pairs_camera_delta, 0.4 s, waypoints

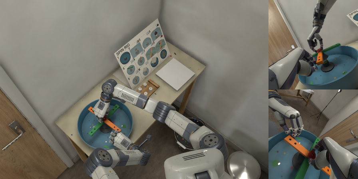R -176 168 1468, 0 52 85, -54 72 -44, 12, tips 15 28 124, 16 66 124, 7 43 69, -10 40 62, -21 40 55. L -102 260 1443, -44 -5 90, 68 63 37, 3, tips 15 -38 124, 21 -56 125, 4 -56 125, -12 -56 122, -27 -58 109. Camera 1470, 0 -52 -85

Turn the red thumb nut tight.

R: position x=+0 y=+1 z=+2 rotation rx=+0.0 ry=+6.6 rz=+10.6 grip=-12 thumb thumb_x=+4 thumb_y=+35 thumb_z=-16 index index_x=+5 index_y=-34 index_z=-16 middle middle_x=+0 middle_y=+0 middle_z=-4 ring ring_x=+0 ring_y=+0 ring_z=-3 little little_x=+0 little_y=+0 little_z=-2 | L: position x=+0 y=+0 z=+0 thumb thumb_x=+0 thumb_y=+0 thumb_z=+0 index index_x=+0 index_y=+0 index_z=+0 middle middle_x=-1 middle_y=+0 middle_z=+0 ring ring_x=+0 ring_y=+0 ring_z=+0 little little_x=+0 little_y=+0 little_z=+0
